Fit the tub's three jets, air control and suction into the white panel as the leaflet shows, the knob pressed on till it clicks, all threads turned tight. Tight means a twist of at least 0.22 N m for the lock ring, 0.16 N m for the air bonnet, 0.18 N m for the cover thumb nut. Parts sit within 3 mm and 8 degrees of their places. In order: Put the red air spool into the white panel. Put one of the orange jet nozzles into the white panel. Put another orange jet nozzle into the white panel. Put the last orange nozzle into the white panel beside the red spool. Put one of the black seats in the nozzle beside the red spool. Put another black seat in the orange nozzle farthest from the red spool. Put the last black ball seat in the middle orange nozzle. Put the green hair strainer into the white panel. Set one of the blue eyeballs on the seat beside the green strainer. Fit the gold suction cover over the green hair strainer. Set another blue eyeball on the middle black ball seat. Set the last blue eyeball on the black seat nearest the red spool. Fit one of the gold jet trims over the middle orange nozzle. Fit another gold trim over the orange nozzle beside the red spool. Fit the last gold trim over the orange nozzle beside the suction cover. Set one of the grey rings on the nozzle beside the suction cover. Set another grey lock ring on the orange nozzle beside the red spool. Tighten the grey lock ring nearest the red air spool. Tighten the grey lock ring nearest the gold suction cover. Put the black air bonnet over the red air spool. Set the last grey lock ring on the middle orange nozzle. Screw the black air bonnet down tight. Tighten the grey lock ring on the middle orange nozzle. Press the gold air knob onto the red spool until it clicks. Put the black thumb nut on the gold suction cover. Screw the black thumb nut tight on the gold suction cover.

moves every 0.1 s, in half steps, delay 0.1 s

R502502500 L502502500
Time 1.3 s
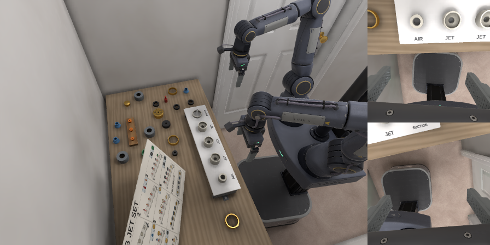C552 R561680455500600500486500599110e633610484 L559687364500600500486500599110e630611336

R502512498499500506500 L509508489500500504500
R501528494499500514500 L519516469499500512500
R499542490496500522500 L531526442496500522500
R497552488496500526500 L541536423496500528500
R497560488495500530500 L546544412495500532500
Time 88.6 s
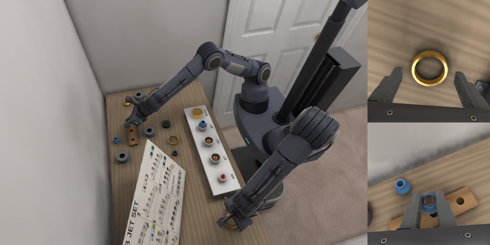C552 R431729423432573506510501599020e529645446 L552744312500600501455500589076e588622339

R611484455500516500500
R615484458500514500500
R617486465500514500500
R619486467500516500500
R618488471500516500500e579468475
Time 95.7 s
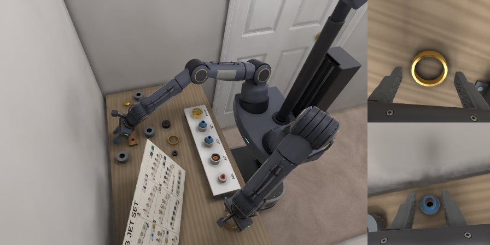C552 R413740410433573491486500599037e517667450 L552744312500600501455500589076e588622339

R500526500
R502522500500500502463
R502514502
hold
hold
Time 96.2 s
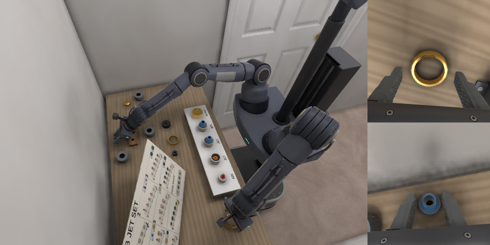C552 R413744410432573491486500599036e516671449 L552744312500600501455500589076e588622339

hold
hold
hold
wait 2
R506478499
R515454495
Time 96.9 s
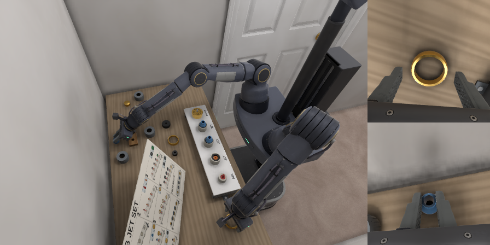C552 R413744410432573491486500599020e516671449 L552744312500600501455500589076e588622339

R541440480500502500500
R568444467
R588456457500504500500e549414469
R595468454e555424462
R599478453500504498500e560436455
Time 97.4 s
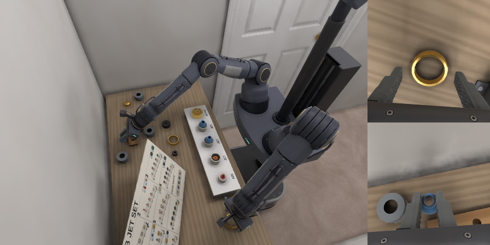C552 R425732403432573491488500599020e524653445 L552744312500600501455500589076e588622339

R601482453500504498500e567444452
R605484456500504500500e570448455
R606486460500504500500
R607486467500504500500
R608488471500504500500
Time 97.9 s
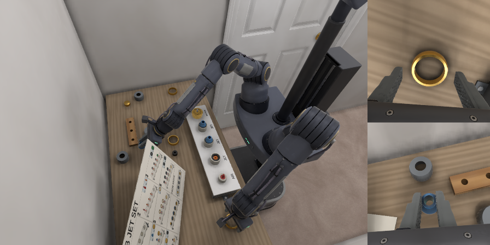C552 R453726391432573494491500600020e542638433 L552744312500600501455500589076e588622339

R610488473500504500500
R611488476500504498500
R608490479502504498500
R610490482500504500500
R612490482500504500500
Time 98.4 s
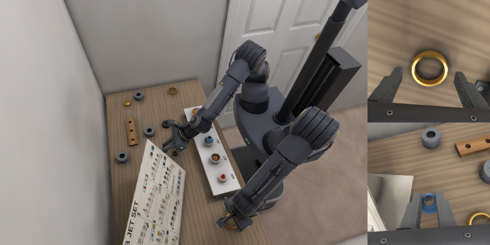C552 R481723384432573496494500600020e563629426 L552744312500600501455500589076e587622339

R610490484500504500500
R611492486
R611492486500504500500e564480507
R613490486500504500500
R611490486500504500500
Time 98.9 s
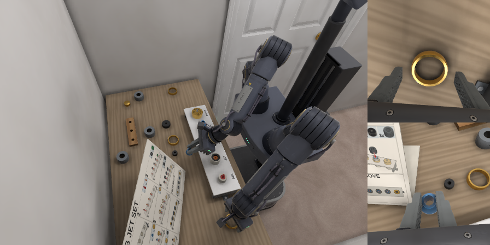C552 R510720379431573498497500600020e583623424 L552744312500600501455500589076e587622339

R611492486500504498500
R605496485
R586504489502502500500
R560512494502502500500
R529510500500502500500
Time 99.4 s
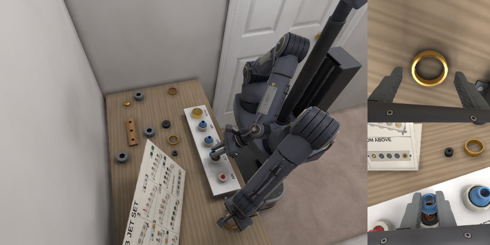C552 R535719376431573500500499600020e598621426 L552744312500600501455500589076e587622339

hold
R502502502
hold
hold
R502506500 L502508502
R502510500 L501516504
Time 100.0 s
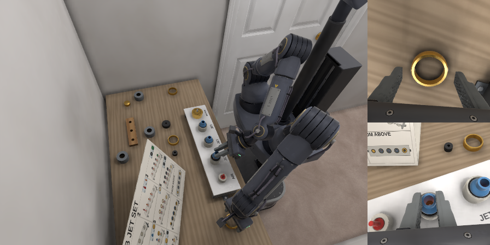C552 R537719375432573501500500600020e600622425 L552744312500600501455500589076e587622339

R500512502 L501524504
R500510502 L501526504498500502460
R502510502 L502520502498500502460
R502510502498500500510 L502510502500500500460
R502508502 L500504500500500500460
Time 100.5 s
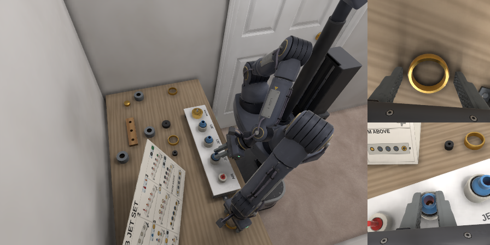C552 R537722375432573501500500600020e600623424 L552749312500600500455500589075e584624338

L500502502500500500490
L502502502500500500490
L502502502500500500490
hold
hold
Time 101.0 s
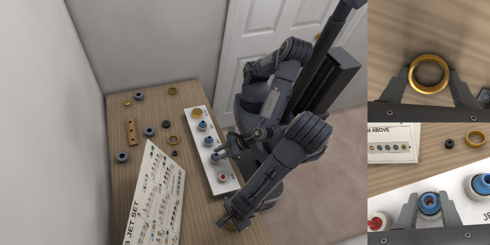C552 R537723375432573500500500600030e600623423 L552750312500600500455500589058e584625338

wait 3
R501480504500500500540 L501476504
R498462510500500498540 L500448508500502500500
R488458538499500494540 L495418524500504502500
R473470572500498488540 L491404543500506500500
R462484596501498486540 L485406564500506500500
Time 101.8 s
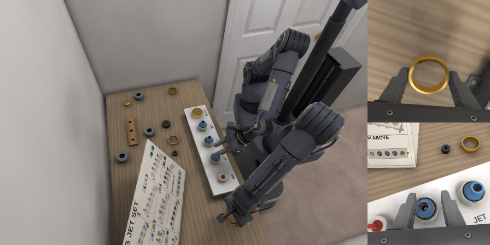C552 R536717377433574500500500600035e598619429 L552740314500600500456500590058e590619341

R459496602501498484526 L482420580500506500500
R458500604499500484500 L480434590500506500500
R458500606499500484500 L480442598500508498500
R455500609500500482500 L476448605500508498500
R458504608502498482500 L476458607500506500500
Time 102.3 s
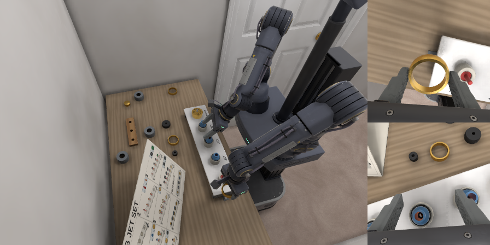C552 R524714406446584499499500600075e586609449 L546719337500600500462500593058e604611351

R458506606501498484500 L475468611500506500500
R458510606501500484500 L477476614502508500500
R458514606501500484500 L474486615502508500500
R458518606499500484500 L474496615502506500500
R460522604499498484500 L475506613500506500500
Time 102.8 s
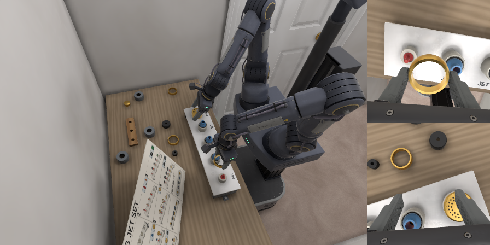C552 R513716432459591499497500600075e575607471 L540712365500600500468500595058e604609357

R458524606502498482500 L474514615500508500500
R458528604502498482500 L475522613500508500500
R459532600501498484500 L476524605502506500500
R461536600501498484500 L483526582
R462538598501498484500 L488526557502502502500e472508539
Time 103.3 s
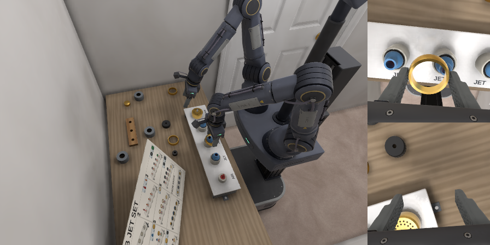C552 R502723459474597498496501600075e566610485 L533716393501600500473501596058e591610368

R462542598501498484500 L496518528
R464544597501498484500
R463544599504498482500
R462542598504498482500
R462542594501498484500
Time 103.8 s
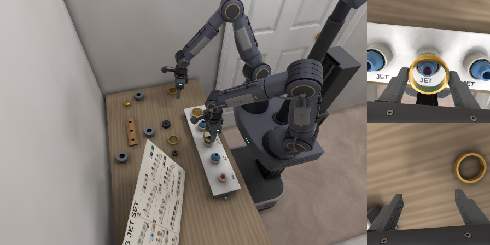C552 R492734484490599499495500600075e552618492 L532719398500600500474500597058e588611374

R465544593501500486500
R474542568500500490500
R485536544501500494500
R494522519
R499508506
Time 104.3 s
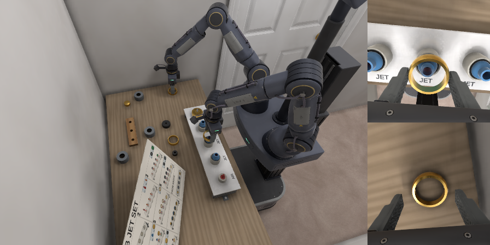C552 R484744502500600499494501600075e539629498 L532719398500600500474500597058e588611374

R500500500502500500500
hold
R502500498
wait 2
R503500496
L503502496
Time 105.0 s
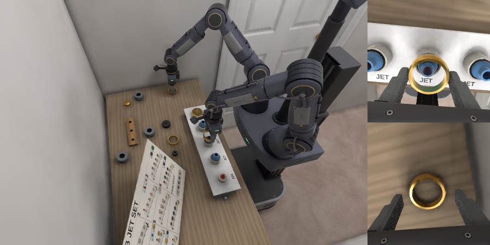C552 R484744503500600500494500600075e538630498 L532719398500600500474500597058e588611374

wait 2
R502500498 L502500498
hold
L502502498
L504506499500502498500
L506512499
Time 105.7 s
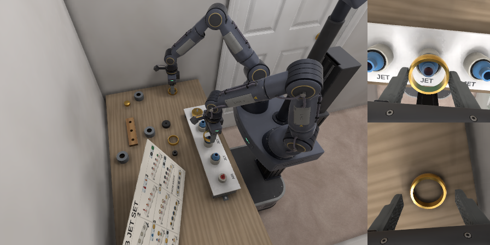C552 R484744502500600500494500600075e539630498 L532719398500600500474500597058e588611374

L504522501
L504528501
L502530498
L502528498
L502522498
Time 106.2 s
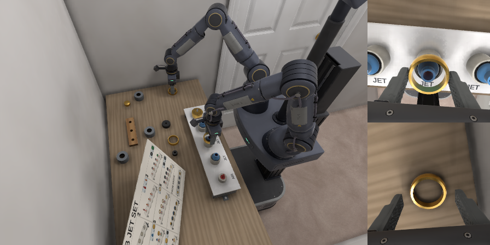C552 R484744502500600500494500600075e539630498 L533724398501600500475500597058e584613375

L502520498
L502524498
L502530498
L504530499
L504524499
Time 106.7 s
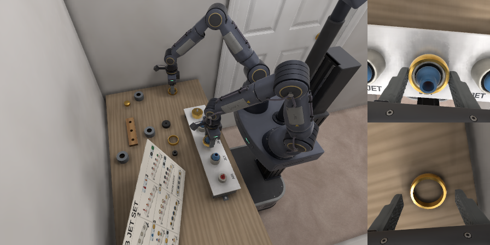C552 R484744502500600500494500600075e539630498 L532730398501600500475500597058e580615376

L502516498
L502510498500498500511
L502506498
L502504498500500500500
L502502498
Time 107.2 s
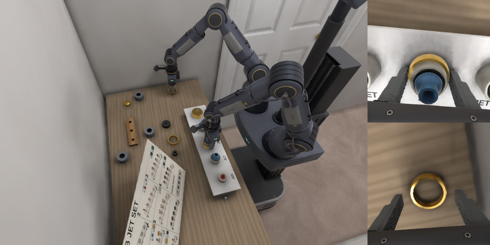C552 R484744502500600500494500600075e539630498 L532734398501600500474500597067e578616378

hold
hold
L502482500500500500507
L494466501500502500500
L467470501500504500500
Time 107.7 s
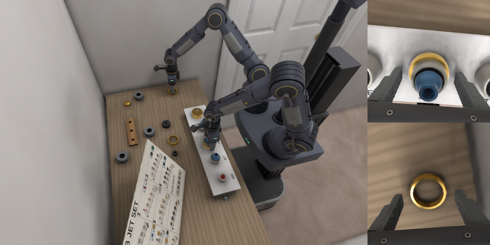C552 R484744502500600500494500600075e539630498 L532732398501600500474500597076e578616377

L439486500500508500500
L414504501500510500500
L402514502500510502500
L399520504500510502500
L400520508502512502500
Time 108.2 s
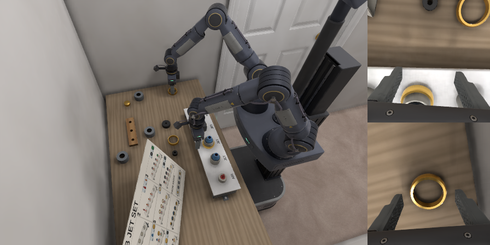C552 R484744502500600500494500600075e539630498 L513731399501600499481501598076e571621378

L401524515502512502500
L410530522500510502500
L429538539500510502500
L452544554500510502500
L476542546
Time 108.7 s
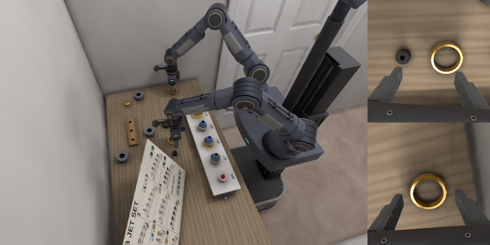C552 R484744502500600500494500600075e539629498 L491738405500600500491500600076e554636383

L491536533502504500500
L499522514
hold
L502502498500500502500
hold
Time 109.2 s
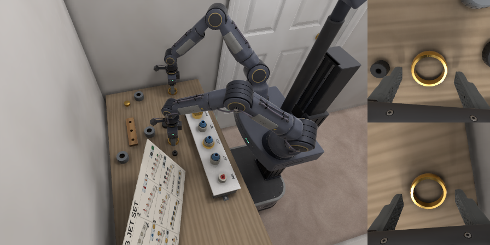C552 R484744502500600500494500600075e539629498 L488744411500600500494500600076e550643388

L502502500
L502508500
L502516500
L502524498
L502528498500500500460
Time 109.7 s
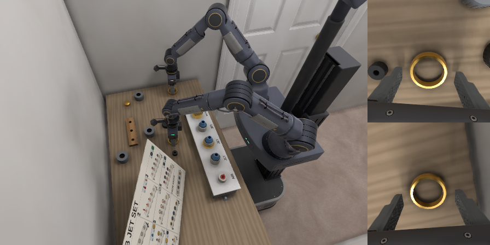C552 R484744502500600500494500600075e539629498 L488746412500600500494500600076e549644388

L502522498500500500460
L502512500500500500460
L502502498500500500460
L502502498500500500490
L502502498500500500490
L502502498500500500490
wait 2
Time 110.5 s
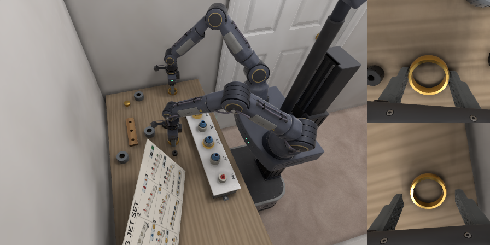C552 R484744502500600500494500600075e539629498 L488750412500600500494500600059e548646389

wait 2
R502508498 L505480497
R502516498 L510456492500498500500
R502526498 L529432479500494502500
R502528498500500500460 L552426464500492500500
R502520498500500500460 L569432451500492500500
R502510498500500500460 L575444444500492500500
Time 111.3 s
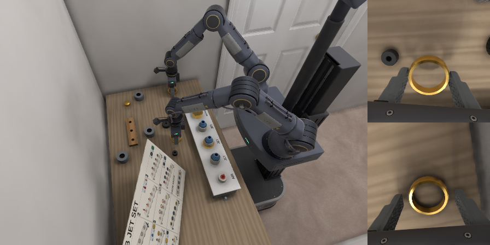C552 R484748502500600500494500600075e536632498 L492740409500600500491500600059e555636385

L579452441500492500500
R502500498500500502460 L581456441500492498500
R502500498500500502460 L582458439500490498500
R502500498500500500490 L582458439498490498500
R502500498500500500490 L584458440498492500500
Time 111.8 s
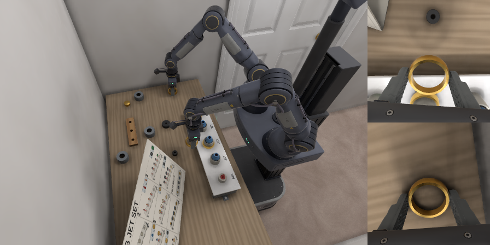C552 R484750502500600500494500600058e536632498 L513725393500600500483500599059e573619374

R502500498500500500490 L584460440500492500500
L584470440500492498500
L579482441500492498500
L560504457
L536520475500496500500
